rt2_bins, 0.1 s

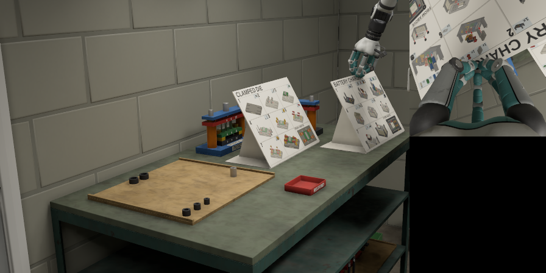R 499 -315 271, 35 1 -94, 94 2 35, 13, tips 0 -15 147, 14 -4 146, 9 12 147, -9 12 147, -14 -5 146. Base. Camera -246 1784 544, 58 -78 -23, -81 -58 -4

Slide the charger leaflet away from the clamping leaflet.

0 128 120 128 128 128 128 239 128 128 128 128 128 128 128 128 128 128 128 128 128 128 128 128 128 128
